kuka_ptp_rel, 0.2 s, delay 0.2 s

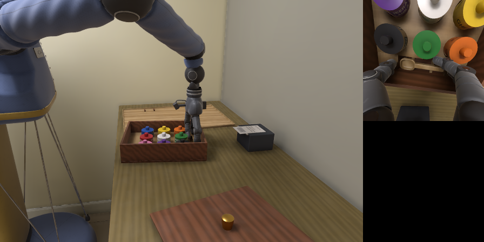R joints 107 48 -121 106 -70 5 64, 735 -343 45, 0 0 -100, 15 99 0, 109, tips 0 -79 177, 15 31 178, -15 74 178. Torso joints 670. Base. Camera 386 -1275 475, 29 90 -34, 95 -30 1

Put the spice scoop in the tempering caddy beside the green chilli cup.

PTP_REL {A1 0.45, A2 0.17, A3 0.26, A4 0.17, A5 -0.52, A6 0.34, A7 -0.01}
GRIP(114.0)
SET_middle({middle_x 0.0, middle_y 1.4, middle_z 0.0})
